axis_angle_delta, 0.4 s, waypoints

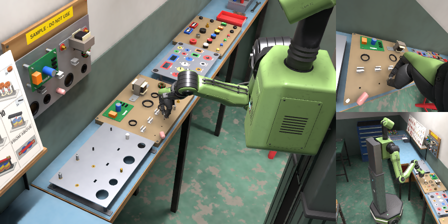R 365 -333 50, 0 5 -100, 53 -85 -4, 0, tips 14 34 124, 16 54 126, 6 44 67, -10 41 61. Base. Camera 323 836 1011, 2 -77 -63, -99 -9 8

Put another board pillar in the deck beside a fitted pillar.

position: 1.6 4.0 1.3; rotation: 0.42 0.03 0.91 7.5; thumb: 0.1 0.6 -0.1; index: 0.1 -0.5 -0.1; middle: 0.0 0.0 0.0; ring: 0.0 0.0 0.0
base: 0.0 0.0 0.0
